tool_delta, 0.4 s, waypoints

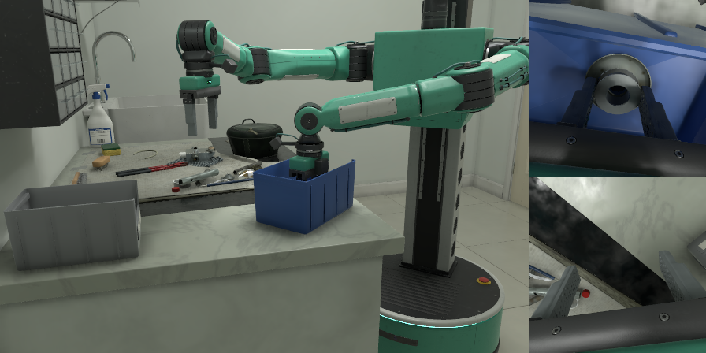R -153 184 1095, 0 100 0, -40 0 -92, 86. L 103 379 1093, 0 100 0, 61 0 79, 46. Camera 1128, -1 27 96, 100 2 0

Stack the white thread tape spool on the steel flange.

L500500502500500500496
